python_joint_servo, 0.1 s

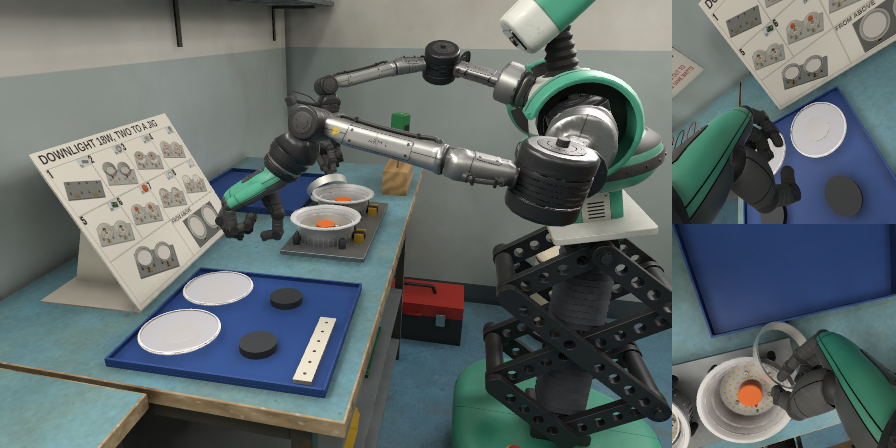R joints 122 22 -120 64 127 -79 82, 597 -77 880, -47 58 -67, 44 -50 -74, 0, tips 16 36 123, 16 57 123, 6 43 73, -10 40 65, -21 39 59. L joints 82 78 -60 91 72 -65 24, 591 469 904, -1 0 -100, -98 -18 1, 14, tips 17 -26 106, 18 -68 108, 6 -44 74, -10 -40 66, -21 -39 59. Torso joints 159. Base. Camera 279 1168 1229, 22 -91 -36, -97 -24 0
right.servo_j([2.129, 0.386, -2.090, 1.109, 2.219, -1.376, 1.428])
right.gripper.move(0.000)
right.move_thumb(0.016, 0.036, 0.123)
right.move_index(0.016, 0.057, 0.123)
right.move_middle(0.006, 0.043, 0.073)
right.move_ring(-0.010, 0.040, 0.065)
right.move_little(-0.021, 0.039, 0.059)
left.servo_j([1.435, 1.360, -1.044, 1.587, 1.255, -1.138, 0.412])
left.gripper.move(0.014)
left.move_thumb(0.017, -0.026, 0.106)
left.move_index(0.018, -0.068, 0.108)
left.move_middle(0.006, -0.044, 0.074)
left.move_ring(-0.010, -0.040, 0.066)
left.move_little(-0.021, -0.039, 0.059)
torso.move(0.159)
base.move(0.000, 0.000, 0.000)

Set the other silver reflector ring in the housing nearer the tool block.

right.servo_j([2.123, 0.388, -2.091, 1.143, 2.210, -1.351, 1.454])
right.move_thumb(0.016, 0.041, 0.122)
right.move_index(0.016, 0.053, 0.122)
right.move_middle(0.006, 0.043, 0.072)
right.move_ring(-0.010, 0.040, 0.064)
right.move_little(-0.021, 0.039, 0.058)
left.gripper.move(0.015)
left.move_index(0.017, -0.068, 0.108)
left.move_middle(0.006, -0.043, 0.074)
left.move_ring(-0.010, -0.040, 0.065)
